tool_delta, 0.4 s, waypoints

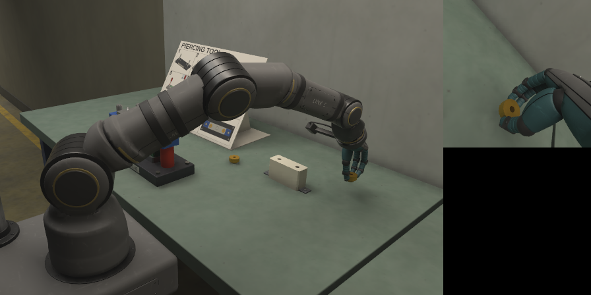R 326 443 872, 0 100 0, 75 0 66, 23, tips 13 20 105, 20 56 106, 6 56 105. Base. Camera 500, 1 40 92, 100 -2 0

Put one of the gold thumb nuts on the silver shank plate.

R648438432500500500485t501514496i499492498m500493498 B500500500
